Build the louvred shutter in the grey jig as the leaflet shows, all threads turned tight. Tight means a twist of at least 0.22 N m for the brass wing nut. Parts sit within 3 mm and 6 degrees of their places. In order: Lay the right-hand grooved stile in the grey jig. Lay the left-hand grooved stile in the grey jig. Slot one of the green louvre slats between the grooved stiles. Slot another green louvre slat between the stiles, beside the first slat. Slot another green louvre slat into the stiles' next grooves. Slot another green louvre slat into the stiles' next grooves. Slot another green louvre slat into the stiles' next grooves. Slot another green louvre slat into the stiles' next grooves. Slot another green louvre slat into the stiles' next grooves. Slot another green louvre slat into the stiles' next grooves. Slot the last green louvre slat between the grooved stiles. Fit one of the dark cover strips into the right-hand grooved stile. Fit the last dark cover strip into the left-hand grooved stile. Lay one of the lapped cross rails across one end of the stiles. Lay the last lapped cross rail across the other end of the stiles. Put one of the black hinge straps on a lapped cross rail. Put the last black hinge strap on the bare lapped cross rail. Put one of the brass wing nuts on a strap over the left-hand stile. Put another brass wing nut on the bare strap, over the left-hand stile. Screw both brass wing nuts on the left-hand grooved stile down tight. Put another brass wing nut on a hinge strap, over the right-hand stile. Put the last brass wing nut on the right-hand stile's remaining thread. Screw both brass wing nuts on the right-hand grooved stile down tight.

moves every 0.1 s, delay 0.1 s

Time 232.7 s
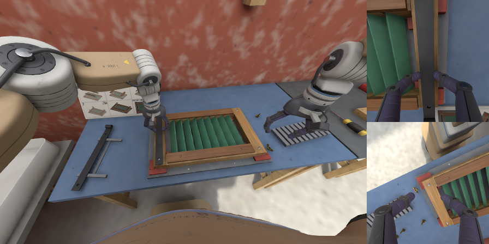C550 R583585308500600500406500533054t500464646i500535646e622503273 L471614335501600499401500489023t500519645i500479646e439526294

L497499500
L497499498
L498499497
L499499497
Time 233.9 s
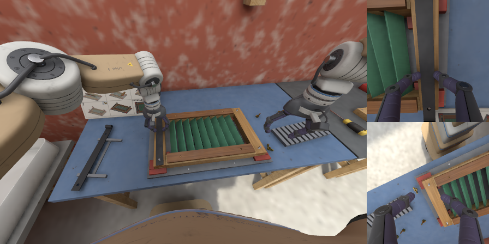C550 R583585308500600500406500533054t500464646i500535646e622503273 L471615335500600496401500489023t500519645i500479646e442528294

hold
hold
hold
L499499497t500481492i500529488
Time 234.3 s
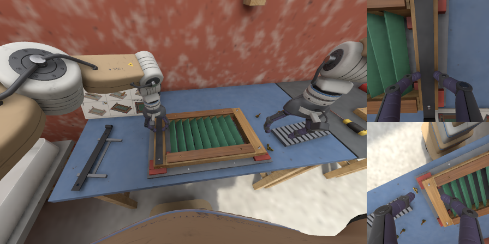C550 R583585308500600500406500533054t500464646i500535646e622503273 L471615335500600496401500489023t500519645i500479646e442528294

Lt500493498i500512497
Lt500501500i500499500
Lt500503500i500497500
Lt500504500i500496500
hold
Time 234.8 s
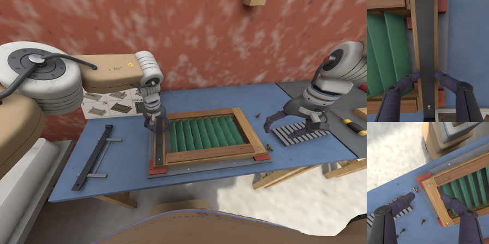C550 R583585308500600500406500533054t500464646i500535646e622503273 L471615335500600496401500489027t500521646i500478646e442528294

Lt500502500i500497500
Li500497500
Li500497500
hold
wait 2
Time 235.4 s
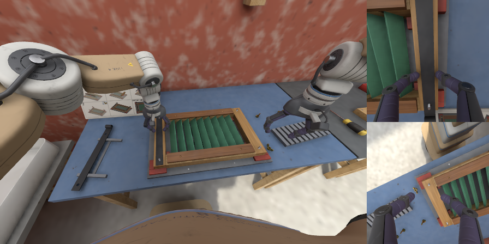C550 R583585308500600500406500533054t500464646i500535646e622503273 L471615335500600496401500489033t500524646i500474646e442528294

L498489498
L496480498500502500500t500502500i500497501
L487481496500514500500t500503500i500499501
L478488493500528500500
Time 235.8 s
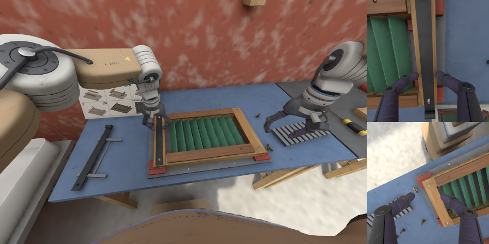C550 R583585308500600500406500533054t500464646i500535646e622503273 L469610335500600496400500496037t500525646i500472647e439524293

L471494492500538500500i500501500
L469497492501541500500t500501500e476483497
L469499492501542499500e476483496
L468498492500542499500e475488496
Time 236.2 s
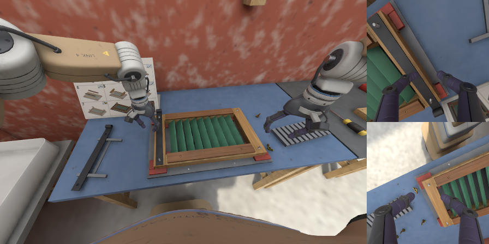C550 R583585308500600500406500533054t500464646i500535646e622503273 L458609332498600498414500550038t500527646i500473647e428516292

L468498492500542500500e474496497
L467499492500543500500e473498496
L468499492500542500500e473499495
L468498492500543499500e473498494
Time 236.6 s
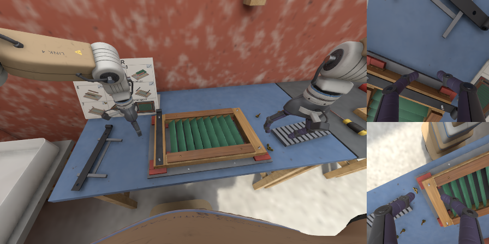C550 R583585308500600500406500533054t500464646i500535646e622504273 L446609330498600499450500587038t500527646i500473647e419514291

L468498492500543499500e473500493
L469498493500542500500e474503493
L469499493500542500500e475503492
L468499492500543500500e474502490
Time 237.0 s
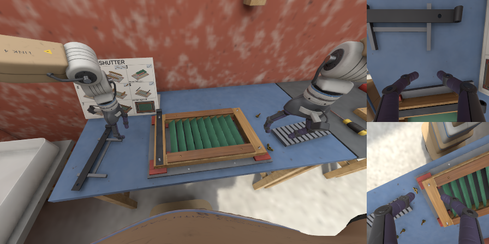C550 R583585308500600500406500533054t500464646i500535646e622504273 L432608327498600500516500599038t500527646i500473647e404514287

L468499492500543499500e475501489
L468498492500542499500e476503489
L468498492500542500500e478506490
L469499493500543500500e480506490
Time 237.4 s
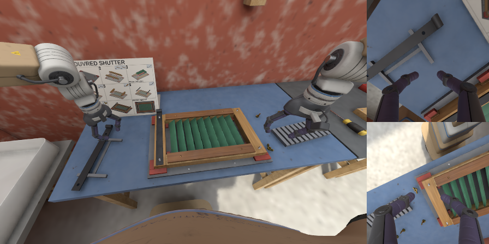C549 R583585308500600500406500533054t500464646i500535646e622504273 L419608325500600501569500572038t500527646i500473647e393515282

L469499493500542500500e482505490
L469498492500542500500e484502489
L469499492500543500500e486502490
L471502493499541500500e488505492
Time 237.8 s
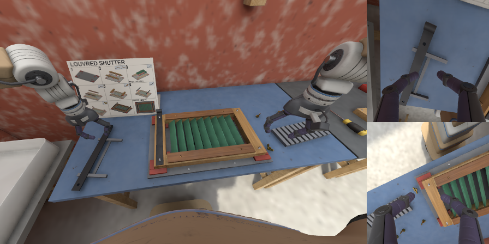C549 R583585308500600500406500533054t500464646i500535646e623503273 L408608323500600501596500528038t500527646i500473647e387516278

L480509495500528500500e492509497
L490516497500513500500
L497515498
L500510499500501501500
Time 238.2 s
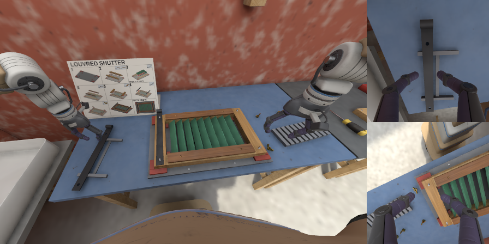C549 R583585308500600500406500533054t500464646i500535646e623504273 L401613321501600500600499495038t500527646i500473647e383519275

hold
hold
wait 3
L501499499
hold
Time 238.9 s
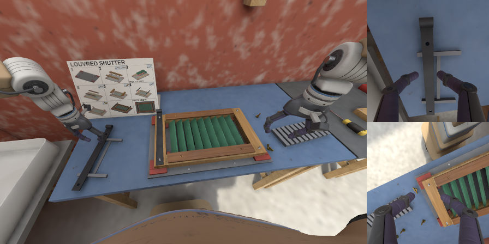C549 R583585308500600500406500533054t500464646i500535646e623504273 L401615321500600500600500494038t500527646i500473647e383520276

L501499499
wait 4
L500498499
hold
hold
L500506492e495509498
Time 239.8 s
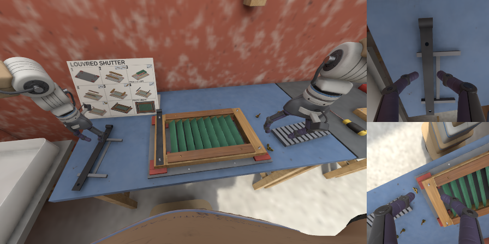C549 R583585308500600500406500533054t500464646i500535646e623504273 L402615322500600500600500494038t500527646i500473647e383520276

L500514485e490515495
L499518482500499500500
L499516486
L499514492
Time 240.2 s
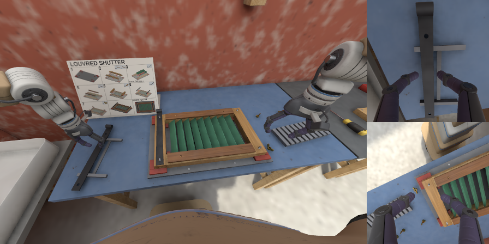C549 R583584308500600500406500533054t500464646i500535646e623504273 L402621316500600500600500495038t500527646i500473647e380525274

L500513496t500496500i500505500
L500510498
L500505499t500496500i500505500
L500501499t500496500i500505500
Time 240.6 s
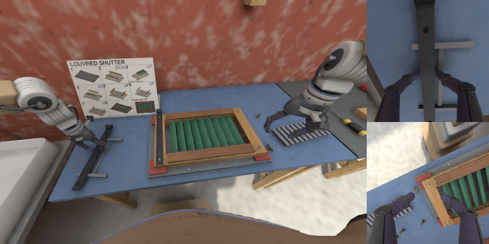C549 R583585308500600500406500533054t500464646i500535646e623503273 L401626315500600500600500495030t500524646i500477647e379528274

Lt500496500i500505500
Lt500501500i500501500
Lt500492497i500514495
Lt500483493i500527488
Lt500475489i500535482
L500496499i500533483
L500483499i500533483
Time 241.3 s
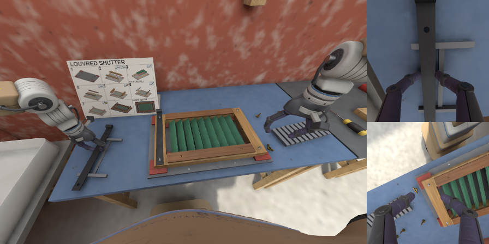C549 R583585308500600500406500533054t500464646i500535646e623504273 L401626315500600500600500495024t500521645i500481646e379528274

L500468499
L501463499
L501466499
L500476499
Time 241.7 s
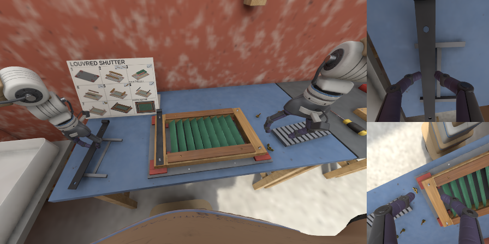C549 R583584308500600500406500533054t500464646i500535646e623504273 L402615315500600500600500495024t500521645i500481646e378521272

L500485499
L500493499
hold
hold
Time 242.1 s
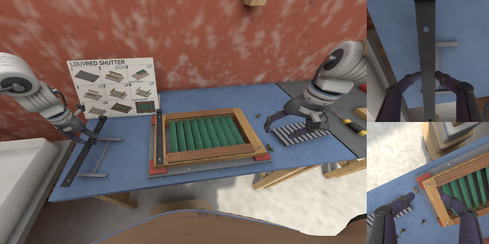C549 R583585308500600500406500533054t500464646i500535646e623504273 L401610315500600500600500495024t500521645i500481646e378520271

hold
B501497496
B503489486
B506476471
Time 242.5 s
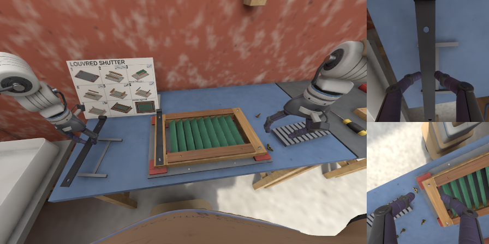C549 R583584308500600500406500533054t500464646i500535646e625503272 L402610316500600500600500495024t500521645i500481646e381520273

B509463456
B511452443
B512445434
B513439427
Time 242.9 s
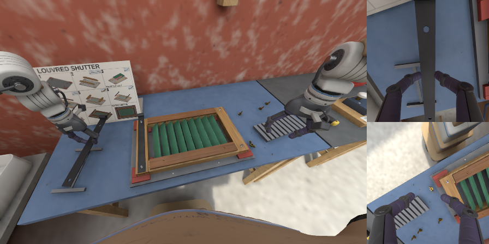C550 R584585308500600500406500534054t500464646i500535646e628504270 L402610316500600500600500495024t500521645i500481646e384519276

B514436424
B513438427
B513442431
B511449439
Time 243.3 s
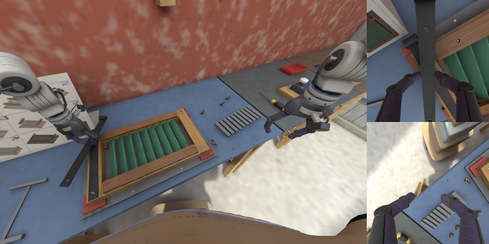C550 R583585307500600500406500533054t500464646i500535646e626504270 L401610315500600500600500495023t500521645i500481646e382519274

B509460451
B507472466
R496497498500500499500 B504486483
hold
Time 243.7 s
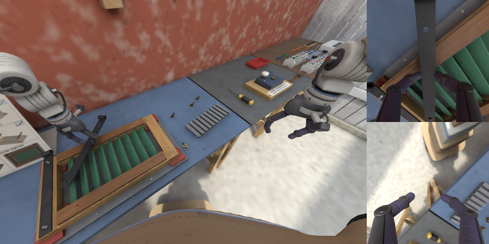C550 R582585307499600500406499533054t500464646i500535646e621503272 L400610315499600500600501495023t500521645i500481646e377520271

hold
hold
hold
hold
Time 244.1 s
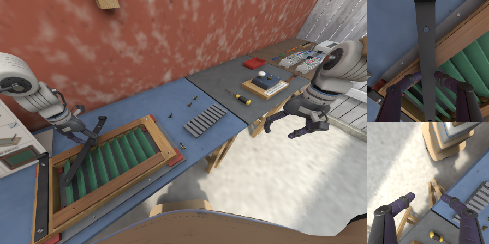C549 R583584308500600500406500533054t500464646i500535646e623503273 L401610315500600500600500495023t500521645i500481646e379520271

hold
hold
L516498504500495500500
L533497510500490500500
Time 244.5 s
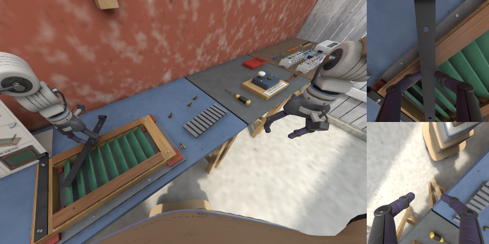C550 R583585308500600500406500533054t500464646i500535646e622503273 L401610315500600500600500495023t500521645i500481646e378520271

L545497515500487500500
L549497516500486500500
L551497516501485500500
L551497516501485500500
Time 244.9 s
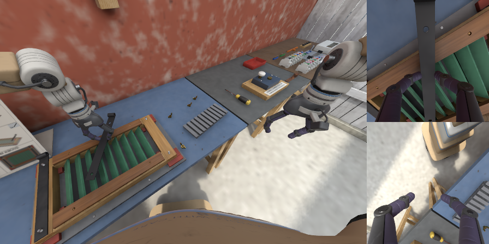C550 R583585308500600500406500533054t500464646i500535646e622503273 L420610322499600499599501514023t500521645i500481646e392520283

L551497516500485499500
L551497516500485499500e548498520
L550498516501485500500e549498516
L549497516501486500500e552503514
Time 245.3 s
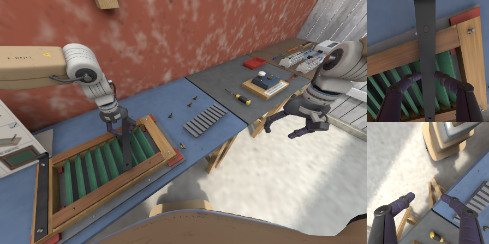C550 R583585308500600500406500533054t500464646i500535646e622503273 L439610328500600499594500533023t500521645i500481646e406521289

L550497516501485500500e554507511
L547497515501486499500
L535500511501489499500
L521503506500493500500
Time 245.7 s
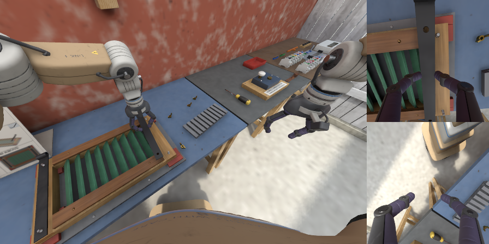C550 R583585308500600500406500533054t500464646i500535646e622503273 L461609336500600500585500553023t500521645i500481646e431524294

L507503502
L501501499
L498500498501500499500
hold
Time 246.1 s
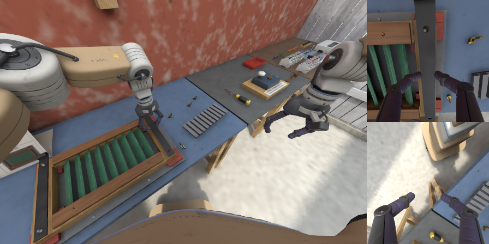C550 R583585308500600500406500533054t500464646i500535646e622503273 L465611337500600500582500557023t500521645i500481646e434525294

hold
hold
hold
hold
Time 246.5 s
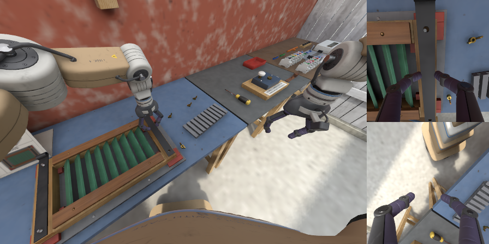C550 R583585308500600500406500533054t500464646i500535646e622503273 L464611337500600500582500557023t500521645i500481646e434525294

L498498497
hold
hold
hold
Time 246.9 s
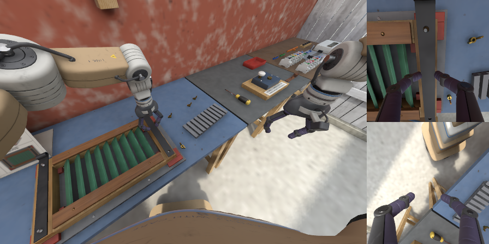C550 R583585308500600500406500533054t500464646i500535646e622503273 L464611337500600500582500557023t500521645i500481646e433525294

hold
hold
hold
hold
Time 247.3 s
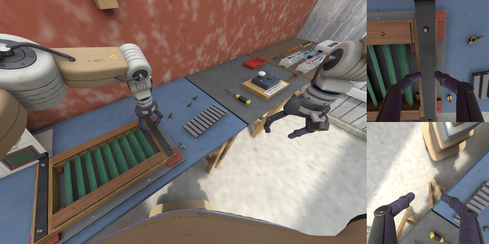C550 R583585308500600500406500533054t500464646i500535646e622503273 L464611337500600500582500557023t500521645i500481646e433525294

hold
hold
L498500498499500500500
L497502498499500499500
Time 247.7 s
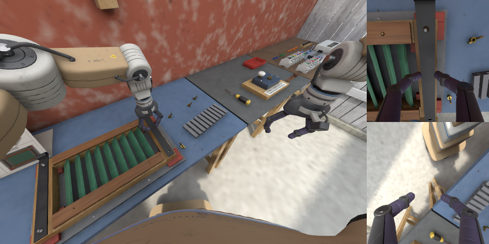C550 R583585308500600500406500533054t500464646i500535646e622503273 L464611337500600500582500557023t500521645i500481646e433525294

L497502499499500499500
L497501499
L498500498
L498500497
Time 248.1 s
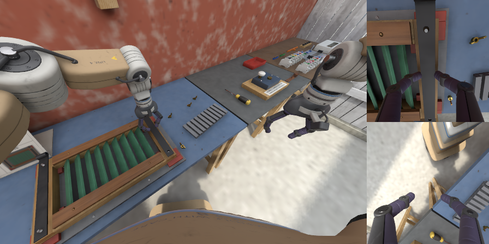C550 R583585308500600500406500533054t500464646i500535646e622503273 L464613337501600499582500557023t500521645i500481646e434526294

L499499497
L500499497
L500499498
L500500499
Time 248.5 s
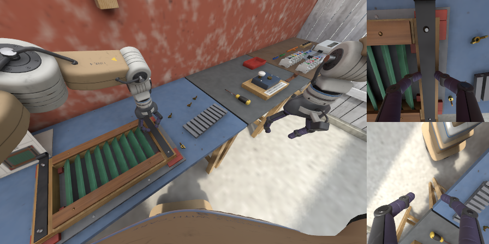C550 R583585308500600500406500533054t500464646i500535646e622503273 L464614337501600499582500557023t500521645i500481646e433527294

hold
L498499498
L497499498
L498499497
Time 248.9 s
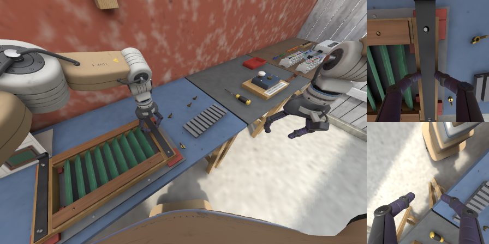C550 R583585308500600500406500533054t500464646i500535646e622503273 L464614337501600499582500557023t500521645i500481646e434527294

L499499497
L500499497
L500499498
L500499499
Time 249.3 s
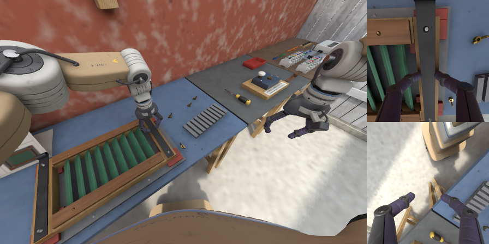C550 R583585308500600500406500533054t500464646i500535646e622503273 L464615337501600499582500557023t500521645i500481646e433527294

L499499499499500499500
L498499498
L498499498499500499500
L498499498499500499500
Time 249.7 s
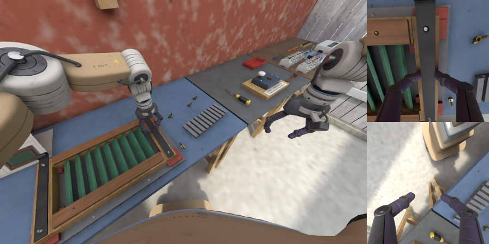C550 R583585308500600500406500533054t500464646i500535646e622503273 L464615337502600498582500557023t500521645i500481646e434528294

hold
hold
hold
L499500498t500486495i500520492
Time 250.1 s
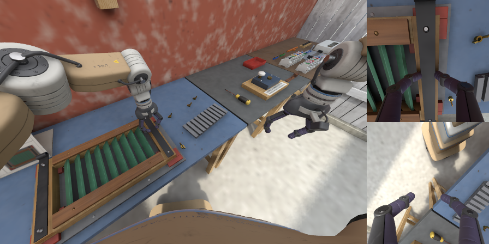C550 R583585308500600500406500533054t500464646i500535646e622503273 L464615337502600497582500557023t500521645i500481646e434528295

Lt500499500i500502500
Lt500502500i500498500
Lt500504500i500496500
hold
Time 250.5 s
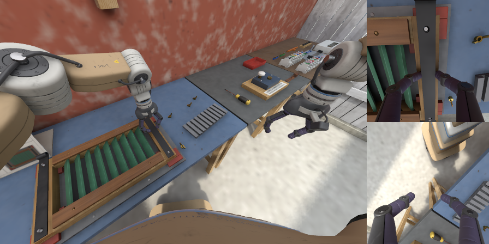C550 R583585308500600500406500533054t500464646i500535646e622503273 L464615337502600497582500557027t500523646i500480646e434528295

Lt500501500
Li500496501
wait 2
Li500495502
hold
Li500494502
hold
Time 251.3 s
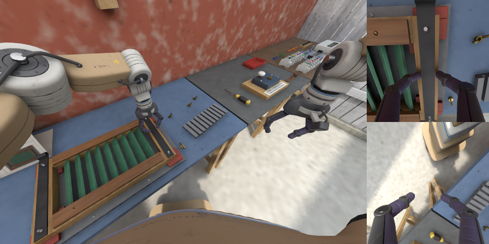C550 R583585308500600500406500533054t500464646i500535646e622503273 L464615337502600497582500557031t500524645i500477646e434528295

hold
hold
Li500494502
hold
Li500493502
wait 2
L498487498
L499475498
L500473499t500501500i500498500
L500480498i500502499e506486497
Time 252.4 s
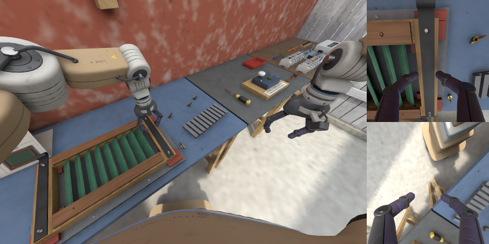C550 R583585308500600500406500533054t500464646i500535646e622503273 L464609337503600497582500557036t500524645i500472648e434524294

L499489498t500502500
hold
hold
hold
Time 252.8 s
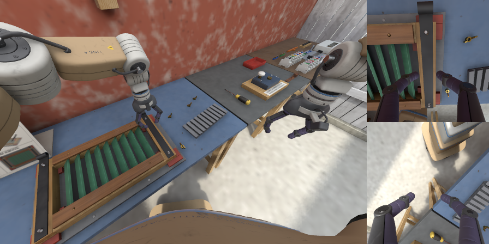C550 R583585308500600500406500533054t500464646i500535646e622503273 L464606337502600497582500557036t500526645i500473647e435521293

hold
Lt500500501 B505497499
B513492499
B522487498
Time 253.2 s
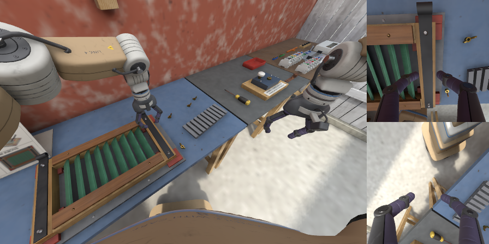C549 R583584308500600500406500533054t500464646i500535646e622503274 L464606338503600497582499557036t500526646i500474647e436522295

B529483498
B536480497
B539478497
B539477497
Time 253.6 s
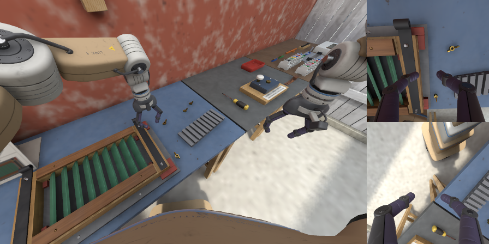C549 R583585308500600500406500533054t500464646i500535646e621503272 L464606337502600497582500557036t500526646i500474647e434522291

B538478497
B533481498
B526485498
B517490499
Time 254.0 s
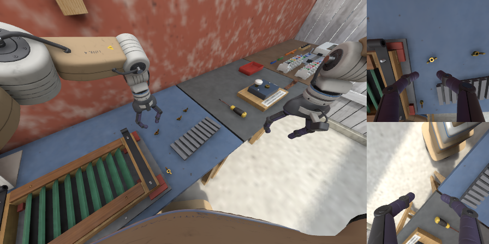C550 R582585307500600500406500533054t500464646i500535646e621503271 L464606337502600497582500557036t500526646i500474647e433521291

hold
hold
hold
hold
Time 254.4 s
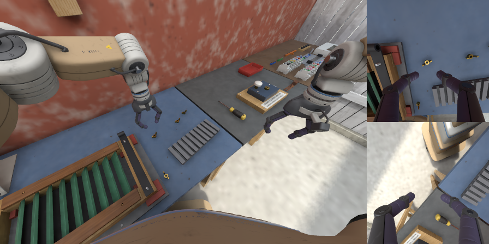C549 R583584307500600500406500533054t500464646i500535646e622503273 L464605337503600497582500557036t500526646i500474647e434521294

L500500499
hold
hold
hold
